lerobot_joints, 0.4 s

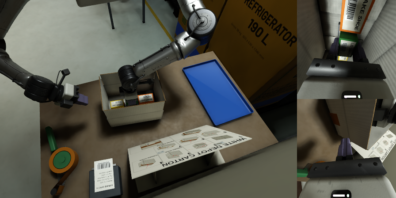R joints 17 57 -37 113 87 -60 38, 414 -237 186, 9 66 -74, 10 74 67, 0. L joints 73 8 -112 91 71 -67 -8, 421 -36 104, 0 0 -100, 99 -15 0, 39. Torso joints 480. Base. Camera 820 -102 808, -46 18 -87, 33 94 2
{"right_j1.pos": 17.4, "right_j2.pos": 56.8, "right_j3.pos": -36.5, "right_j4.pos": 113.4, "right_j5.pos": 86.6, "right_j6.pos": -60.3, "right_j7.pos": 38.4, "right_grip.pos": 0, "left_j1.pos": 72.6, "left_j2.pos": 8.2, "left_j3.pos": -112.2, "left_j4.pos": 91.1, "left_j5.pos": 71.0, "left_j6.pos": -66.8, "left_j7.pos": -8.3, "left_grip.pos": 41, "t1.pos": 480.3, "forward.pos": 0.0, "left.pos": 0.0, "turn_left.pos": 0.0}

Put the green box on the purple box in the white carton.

{"right_j1.pos": 17.3, "right_j2.pos": 56.8, "right_j3.pos": -36.5, "right_j4.pos": 113.5, "right_j5.pos": 86.6, "right_j6.pos": -60.2, "right_j7.pos": 38.4, "right_grip.pos": 0, "left_j1.pos": 70.8, "left_j2.pos": 7.6, "left_j3.pos": -112.7, "left_j4.pos": 88.8, "left_j5.pos": 69.9, "left_j6.pos": -65.6, "left_j7.pos": -9.1, "left_grip.pos": 55, "t1.pos": 480.2, "forward.pos": 0.0, "left.pos": -0.1, "turn_left.pos": 0.0}
